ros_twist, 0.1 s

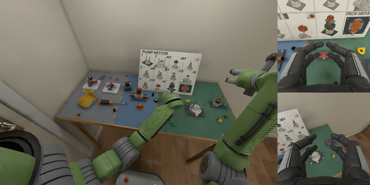R 522 -377 316, 76 -30 -58, -37 -93 -1, 37, tips 18 -26 147, 18 26 147, -18 27 147, -18 -27 147. L 622 -124 56, 76 -7 -64, -9 -100 0, 4, tips 18 12 144, 18 -8 142, -18 -19 145, -18 20 146. Base. Camera 111 10 625, 66 10 -74, 15 -99 0

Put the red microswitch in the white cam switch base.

right_twist: {linear: {x: 0.000, y: 0.000, z: 0.000}, angular: {x: 0.00, y: 0.00, z: 0.00}}
right_gripper: {position: 0.036}
right_thumb: {thumb_x: 0.000, thumb_y: 0.000, thumb_z: 0.000}
right_index: {index_x: 0.000, index_y: 0.000, index_z: 0.000}
right_middle: {middle_x: 0.000, middle_y: 0.000, middle_z: 0.000}
right_ring: {ring_x: 0.000, ring_y: 0.000, ring_z: 0.000}
left_twist: {linear: {x: -0.007, y: 0.004, z: 0.045}, angular: {x: -0.04, y: 0.00, z: -0.35}}
left_gripper: {position: 0.004}
left_thumb: {thumb_x: 0.000, thumb_y: 0.000, thumb_z: 0.000}
left_index: {index_x: 0.000, index_y: 0.000, index_z: 0.000}
left_middle: {middle_x: 0.000, middle_y: 0.000, middle_z: 0.000}
left_ring: {ring_x: 0.000, ring_y: 0.000, ring_z: 0.000}
cmd_vel: {linear: {x: 0.000, y: 0.000}, angular: {z: 0.00}}
